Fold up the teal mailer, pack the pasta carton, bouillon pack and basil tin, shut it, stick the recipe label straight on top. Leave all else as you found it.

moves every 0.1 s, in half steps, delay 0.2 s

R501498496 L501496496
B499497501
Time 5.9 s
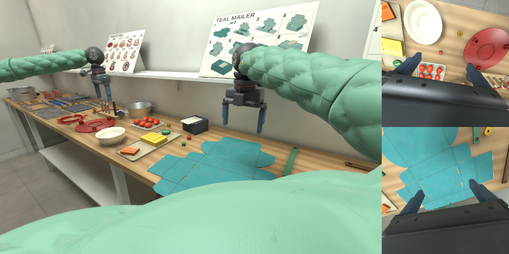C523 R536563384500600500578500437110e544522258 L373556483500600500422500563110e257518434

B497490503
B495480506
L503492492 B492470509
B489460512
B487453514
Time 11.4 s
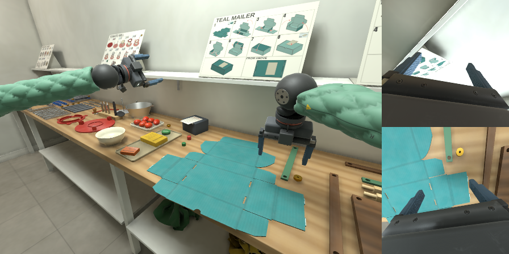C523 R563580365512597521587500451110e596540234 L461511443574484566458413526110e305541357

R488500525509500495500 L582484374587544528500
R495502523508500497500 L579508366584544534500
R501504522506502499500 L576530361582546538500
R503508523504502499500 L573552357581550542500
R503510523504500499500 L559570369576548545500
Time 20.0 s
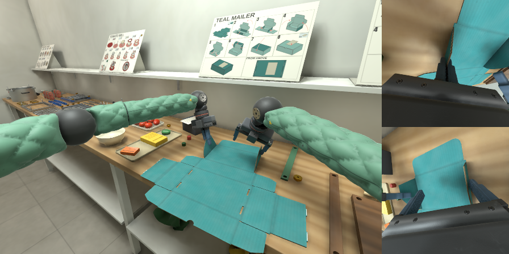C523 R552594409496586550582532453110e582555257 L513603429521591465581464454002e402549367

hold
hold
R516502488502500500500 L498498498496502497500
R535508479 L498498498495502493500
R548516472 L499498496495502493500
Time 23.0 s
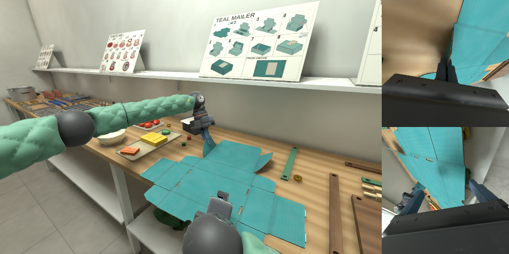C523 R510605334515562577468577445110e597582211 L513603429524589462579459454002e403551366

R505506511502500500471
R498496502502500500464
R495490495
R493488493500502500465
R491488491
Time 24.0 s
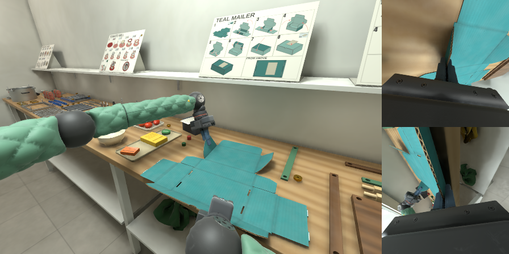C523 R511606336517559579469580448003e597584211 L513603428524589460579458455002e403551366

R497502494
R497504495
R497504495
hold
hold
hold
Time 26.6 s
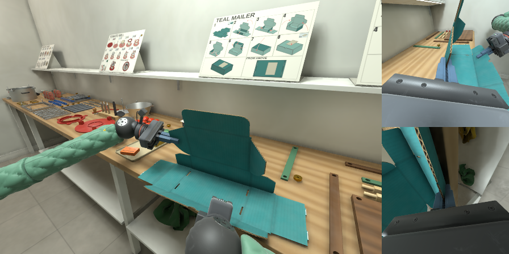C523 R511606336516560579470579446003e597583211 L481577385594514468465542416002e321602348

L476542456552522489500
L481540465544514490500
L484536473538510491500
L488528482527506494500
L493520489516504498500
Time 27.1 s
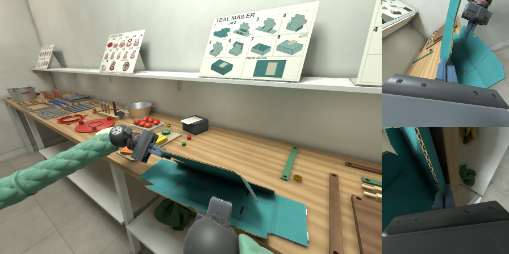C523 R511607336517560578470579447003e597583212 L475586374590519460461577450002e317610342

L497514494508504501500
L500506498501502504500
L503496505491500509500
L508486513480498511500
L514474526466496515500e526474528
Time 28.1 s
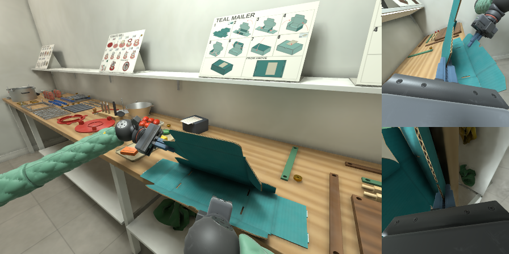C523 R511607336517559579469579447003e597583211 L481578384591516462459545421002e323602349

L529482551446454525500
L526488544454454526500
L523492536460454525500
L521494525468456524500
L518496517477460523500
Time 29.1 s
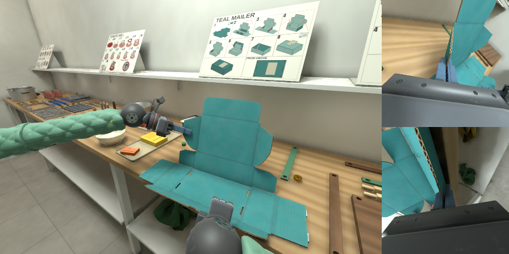C523 R511606336515559579469579447003e597583210 L494573402589542518529478407002e323565362

L515496496496452526500
L517494492502444527500
L516494488509444525500
L514494486511446524500e602486522
L508494489506466515500
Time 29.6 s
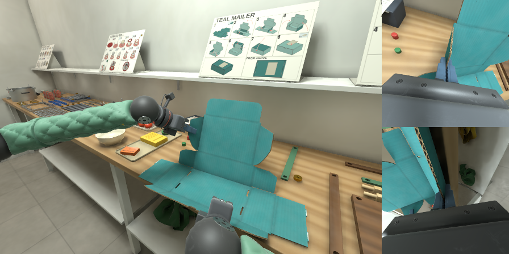C523 R511606336517560579469579447003e597583211 L497573401561558554571489431002e340563367

L503494492
hold
hold
hold
hold
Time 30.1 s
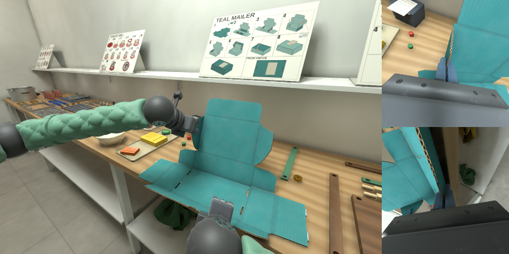C523 R511606336516559579469579447003e597583211 L498572400549560564581496442002e348561369

L499498496500500500522
hold
hold
hold
L500496498
hold
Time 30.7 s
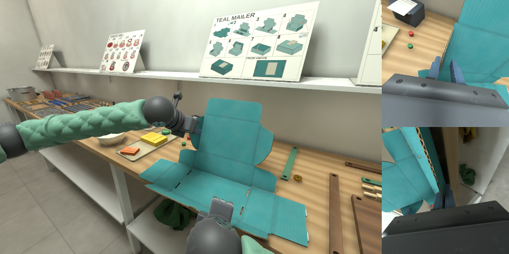C523 R511606336516559579469579447003e597583211 L498573400549560564581496442024e347561369

L487490492501512494505
L466480483500532484500
L440468479499544478500
L424462479499548478500
R501498504491500505500 L424474479506550487496e378482463
R508496513474500514500 L439496477516556502500e407464471
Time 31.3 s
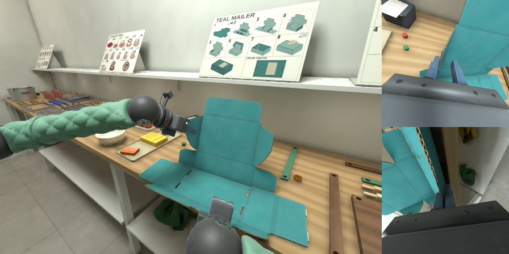C523 R511606336516559579469579447003e597583211 L491568397568553550565488425030e326562364

R513492522460500523500 L455512475524558514492e438460479
R518492529456500528500 L459516478528556518500e452458483
R520490531453500530500 L459516478528556518496e463464487
R520492531454502528500 L457518476526556518500e471482488
R520490531456502528500 L457518476524554519493
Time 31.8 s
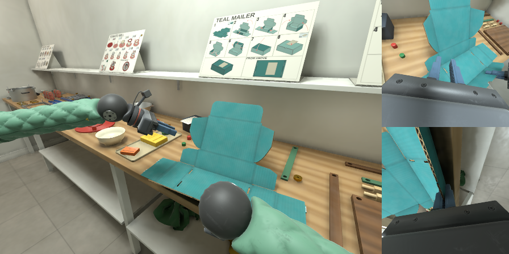C523 R514605341505581559459555428003e597574219 L476569391582553521521506402017e306551357

R520490533453500530500 L458524470519554525500
R518496529453500530500 L463536459510552532489
R515494522462500525500 L469544445498548542500
R508496513473500516500 L476548440489538547500
R503498505487500508500 L491542450491524535500
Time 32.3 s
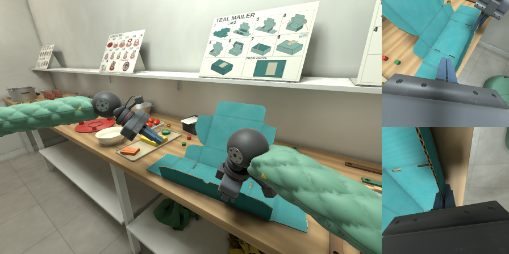C523 R519604350483596521450510414003e593569232 L465577383571569492470520407000e305550357

R500498500 L499532467495512522500
L500518484499504510500
L499504494
hold
hold
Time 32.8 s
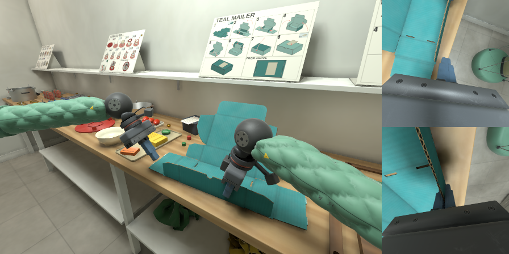C523 R520604351478597513450500413003e592569235 L463587375552582478453506412000e311549359

hold
R501498496
R503498494 L503496496
hold
L503496496
hold
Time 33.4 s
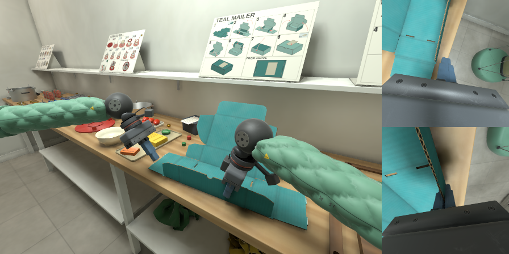C523 R520604351478597513450501413003e592569234 L463586375552582478453506412000e311549360

hold
L503502496
R500500498 L509534493504498503500
R500502498 L519566491506496503500
L529582496
L535572507502498500500
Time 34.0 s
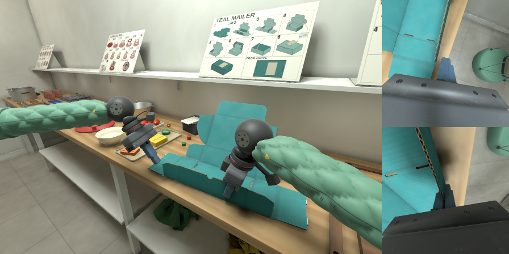C523 R520604351478597513450501413003e592569234 L465594374551583480454507411000e313552360

L535546527498502502500
L534512545493506505500e567508524
L542496546491506507500
L556494536493506505500
L566496517496504501500
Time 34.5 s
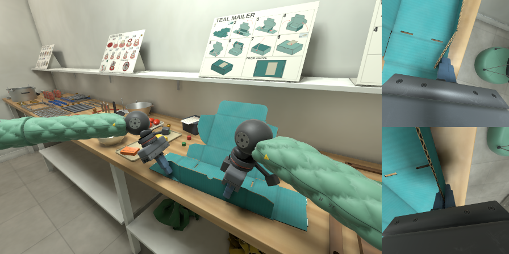C523 R520605351479597513449501414003e592570234 L475605382548584475452502413000e326556364

L569496496
L564496473498502502500
L557496453493506505500
L537496439489508507500
L520496432489508507500
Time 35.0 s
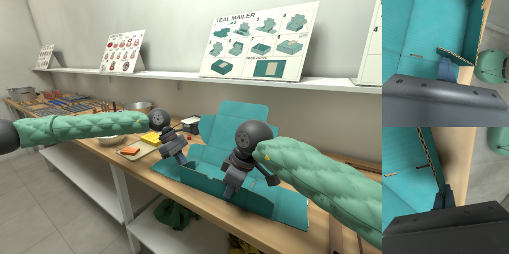C523 R520605351479597513450501414003e592569234 L492605380544584469448496415000e344558369

L507496452491506505500e526502504
L497498490498500500500e512500502
L481496546509492493500
L461494591518488490500
L440492609513490492500
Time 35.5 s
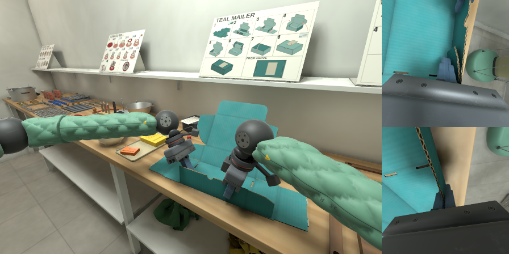C523 R520604351478597513450500413003e592569234 L493604374543584466447493416000e345557369

L433496602
L443498605
L462496612
L492496612500500498500
L521496612499500496500e581506513
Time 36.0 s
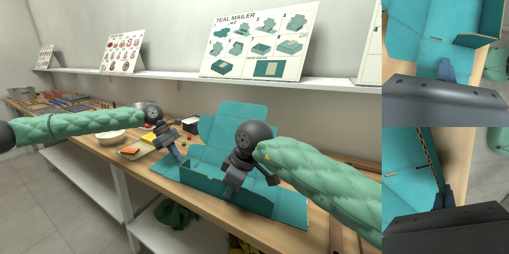C523 R520604351478597513450500413003e592569234 L479604404547584472450499413000e337558367

L544498607497500494500e607506515
L557496597493500489500
L576502547478510483500
L581506495465518475500
L549510456473514480500
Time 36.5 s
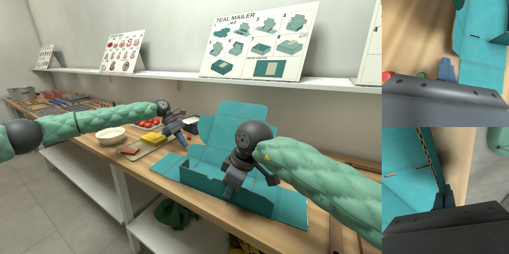C523 R520605351478597513450500414003e592569234 L490604429553576463447496415000e361561370

L499510437488504488500
L471494435501494492500
L466486437507488493500
L472482438513484494500
L481486435515480494500
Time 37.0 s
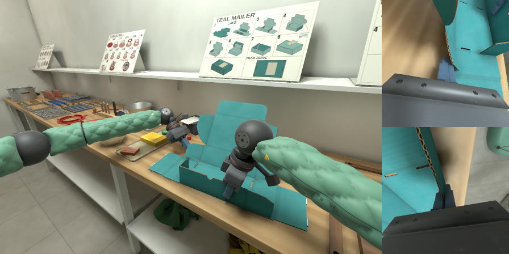C523 R520604351478597513450500413003e593569234 L492605416561565455445494417000e354569368

L497488435517478492500
L513488437519478493500
L534484446519478493500
R500498498 L552480463519480493500e511484506
L567482483519480495500
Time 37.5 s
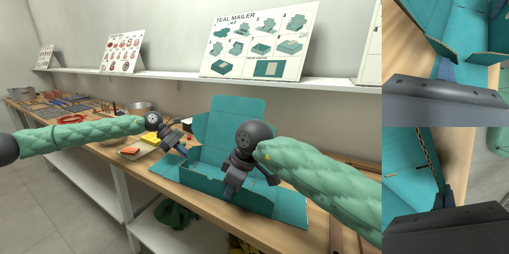C523 R520604351478597513450500413003e593569234 L493602400572566479463512408000e336567365

L569484500517482496500
L546492502510490497500
L510496499502498500500
L451494491490512501500
L400486490478524501500
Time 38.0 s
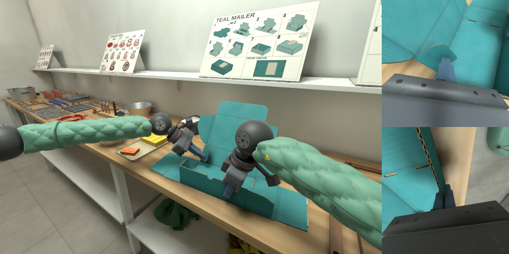C523 R520605351478597513450500414003e592569234 L505600399575566495474523406000e342563367

L379478513471528502500
L383468540472528500500
L393468560476524497500
L392470568482518496500e481504493
L390474567490510497500
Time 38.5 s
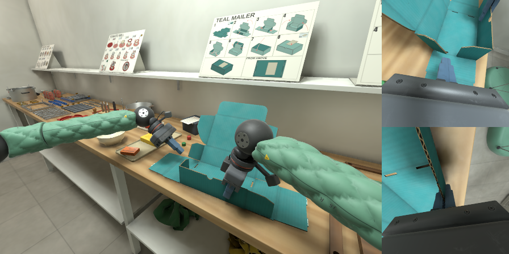C523 R520604351478597513450500413003e592569234 L478595405571562466454503411000e328566363

L397480558496504499500
L430488537
hold
L500498498
hold
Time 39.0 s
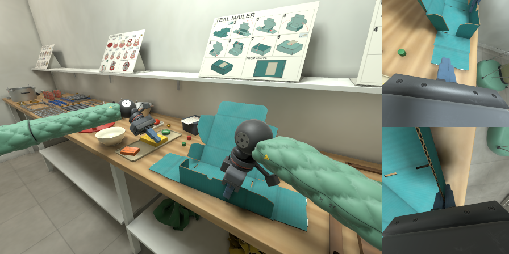C523 R520604351479597513450501413003e593569234 L457591418570559460450500413000e320565361

hold
hold
R498496498
R498496498 L498496498
hold
hold
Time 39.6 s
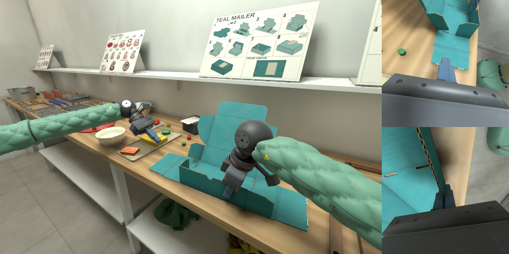C523 R520604351478597513450500414003e592569234 L457591418570559460450500413000e319565361

hold
R503480496505500511500
R505462495509500519500
R509452491513500522500
R509452491513500522500
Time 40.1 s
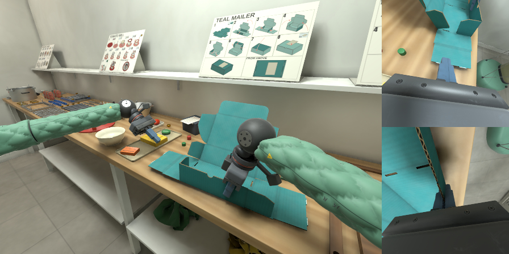C523 R520601351473595516450500413003e594570231 L457592418570559460450500413000e319565361

R509462493509500519500
R507476495506500513500 L505496495
L531498482
R500496498 L557498468
L572500460
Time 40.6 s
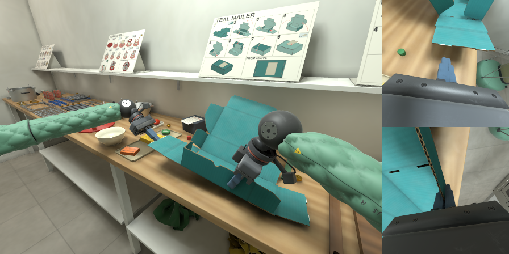C523 R522593349461589523450501413003e596571225 L459591417570559460450500413000e321565361

R498500498500500502500 L570498463500500500512e552508515
R496514499495500495500 L562494487498496498500e554504516
R492530503490500486500 L553488513494490499524
R489540505488500482500 L549488527492488499500
R490540503488498482500 L553488524490490499530
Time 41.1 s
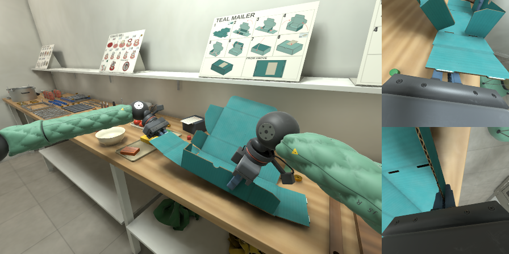C523 R521596350466592520449500414003e595570228 L476591412571558461453498412024e331566364

R494530499490498484500 L568476507474498496500
R496522497494498487500 L586466490461504492539
R498512498497498494500 L594474481462506487500
R498502498 L587488482470502482530
L575498486478500481500
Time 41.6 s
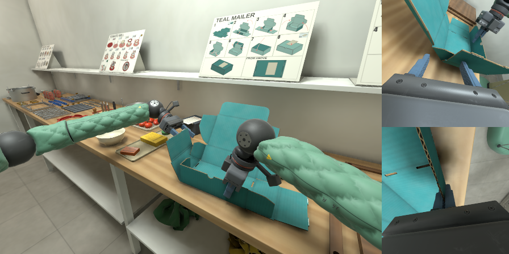C523 R520605351478597514449501414003e593570234 L496586414574543448453479414084e352570368

L558504488484500484500
L534506487487502492500
L511506479486504500492
L489506452483502506500
L472510425482498510492e452518493
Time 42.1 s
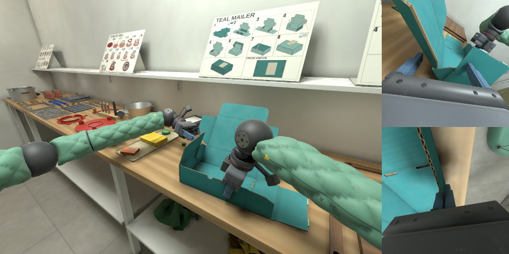C523 R520604351479597513449501414003e592569234 L508588411576526441448469420099e365578366

L466508425484496510500
L474508440487494508497
L489510462493490509500
L501514478503488510500
L508516487513486510500
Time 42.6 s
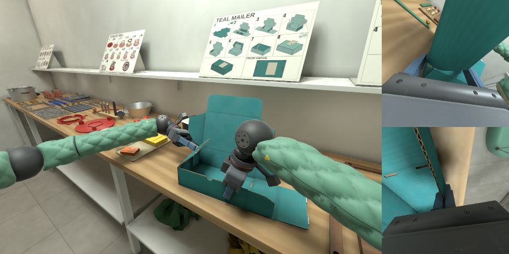C523 R520605350478597512451500413003e592570234 L502590396577524441455455423088e350580364

L507518491521482509515
L500512502524474516500
L490508515525466524516
L480502513516456532500
L473502502503450537475
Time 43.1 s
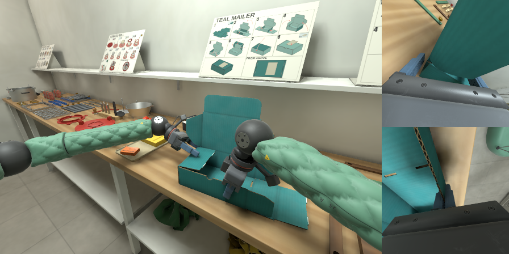C523 R520604351478597513451500413003e592570234 L503594397583543463478464409105e341571365

L473500488489448535500
L479500477477450531500
L482502471471450532461
L486504468465448531500e523422509
L491506464460444529500e531434508
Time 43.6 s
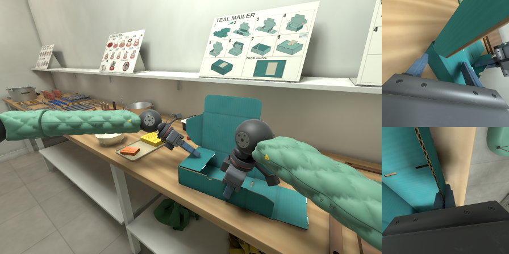C523 R520604351478597513451501413003e592570234 L497595394575565493532454417063e333545367

L495508465466446529487e541442508
Re495504507 L500514470492452539500e571426510
L505520477517460549494
L506516487530474545500
L501524492528490534491
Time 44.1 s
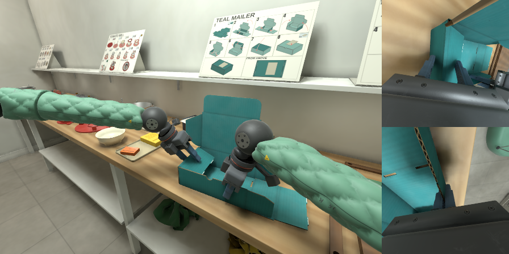C523 R520604351478597512451500413003e593569234 L496598387550585513578462450046e345524369

L496526497524496530500
L498528500520498527491e574480502
R496498501500502502500 L503520510519500523500
L511514522520502519493
L512510530520502517500
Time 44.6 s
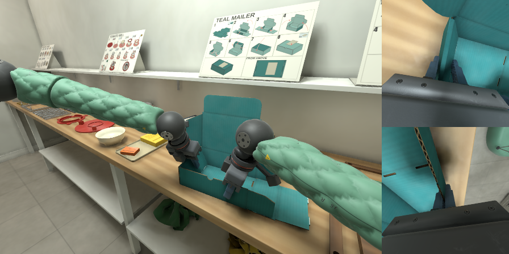C523 R520604351478597513450500414003e592570234 L495603388525590537586496450030e361513369

L508508531520500513490
L500506526510498503490
L491506519499498494490
L488504516495496489490
L490504513497496490490
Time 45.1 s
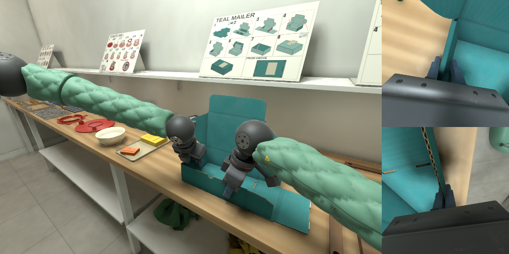C523 R520605352479597515448502415004e592570234 L497603393523587544585504448023e364513369

L492502511499496496478
R501496490
hold
L497506508503496505500
hold
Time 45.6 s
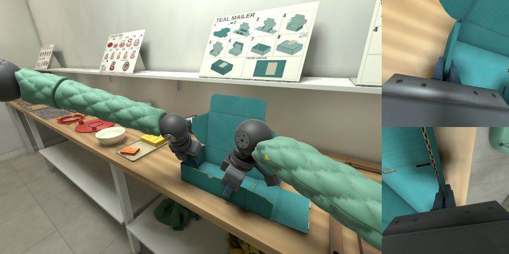C523 R520604352479597515448502415004e592570234 L496603393528587541585497448010e360515370

hold
L501512506501496504497
L505518505501496504500
L505526505501496504500e538514503
L505532505501496504506
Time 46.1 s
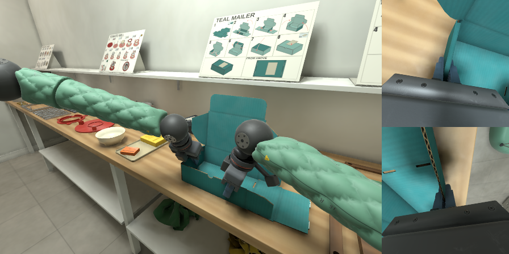C523 R520604352479597515448502415003e592570234 L496603393527586543585499448011e361515370

L503532505
L500526502500496502506
L500526502
L500526502
hold
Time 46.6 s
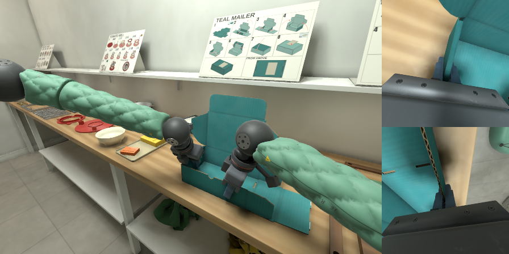C523 R520605351479597515448502415003e592570234 L497606394526587541586498448011e363516370

hold
hold
R495496495496494501522 L501512504506496499490
R497492494496494501527 L501502504
R501472492 L501500504
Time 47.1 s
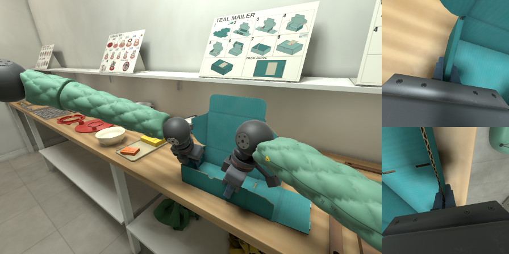C523 R520605351479597515448502415003e592570234 L497607393526588540586499448011e363516370

R508448489
R514426488
R518418484500494500494
R524440475510466499500
R531468466523438497489
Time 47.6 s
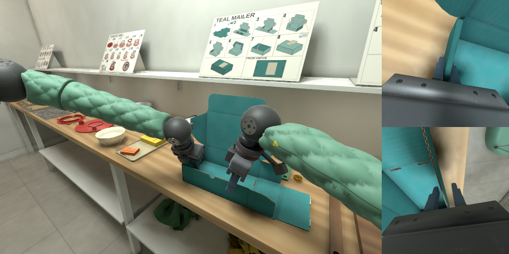C523 R523591349478597513451501413030e594564233 L497606394525587542586499450010e363516370

R534482458529422498500
R532482458529420498494
R534484458529418496500
R534490460529420494495
R535500465529422492500e513506449
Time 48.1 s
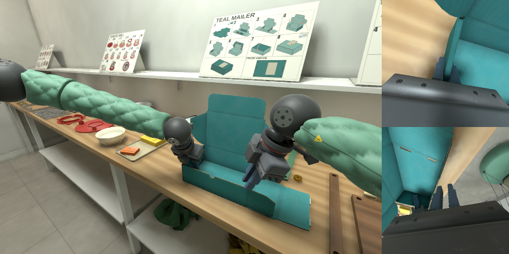C523 R532585339470593519515524404013e600564217 L497606394525587542586499450010e363516370

R537506467530424488493
R537510467532422488500
R535510469530426488500
R521506479519454493500
hold
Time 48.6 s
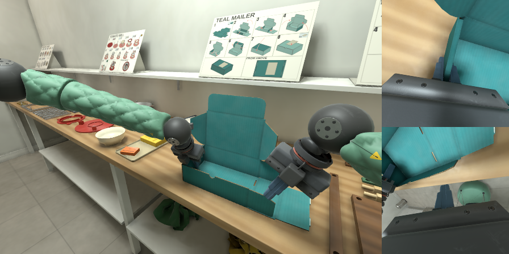C523 R542587330464591521574542448000e604565202 L497606394525587542586499449010e363516370

R500500500500498500500 L498498498500502500500
hold
L500498498500500498500
hold
hold
